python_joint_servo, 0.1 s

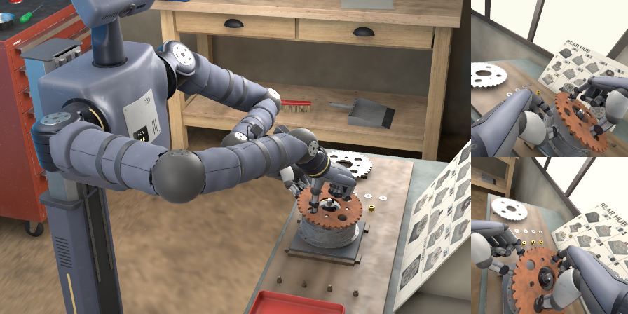R joints 96 17 -102 89 88 -43 22, 549 79 976, -8 6 -100, 59 81 0, 45, tips 15 6 125, 15 88 126, 6 45 63, -10 43 56, -22 42 51. L joints 42 47 -77 136 -16 -91 154, 488 125 953, 70 -51 -50, -60 -80 0, 9, tips 16 -30 124, 15 -64 125, 6 -44 75, -10 -40 66, -21 -39 59. Torso joints 693. Base. Camera 939 -1207 1826, -38 79 -48, 91 42 -4
right.servo_j([1.674, 0.305, -1.786, 1.545, 1.536, -0.746, 0.386])
right.gripper.move(0.045)
right.move_thumb(0.015, 0.006, 0.125)
right.move_index(0.015, 0.088, 0.126)
right.move_middle(0.006, 0.045, 0.063)
right.move_ring(-0.010, 0.043, 0.056)
right.move_little(-0.022, 0.042, 0.051)
left.servo_j([0.726, 0.813, -1.344, 2.378, -0.278, -1.583, 2.692])
left.gripper.move(0.009)
left.move_thumb(0.016, -0.030, 0.124)
left.move_index(0.015, -0.064, 0.125)
left.move_middle(0.006, -0.044, 0.075)
left.move_ring(-0.010, -0.040, 0.066)
left.move_little(-0.021, -0.039, 0.059)
torso.move(0.693)
base.move(0.000, 0.000, 0.000)

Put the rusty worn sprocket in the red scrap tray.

right.servo_j([1.681, 0.307, -1.779, 1.547, 1.545, -0.755, 0.381])
right.gripper.move(0.030)
right.move_thumb(0.017, 0.042, 0.119)
right.move_index(0.018, 0.052, 0.120)
right.move_ring(-0.011, 0.042, 0.056)
left.servo_j([0.725, 0.813, -1.345, 2.379, -0.279, -1.585, 2.692])
left.move_thumb(0.015, -0.030, 0.124)
left.move_index(0.015, -0.065, 0.125)
left.move_middle(0.006, -0.043, 0.074)
left.move_ring(-0.010, -0.040, 0.067)
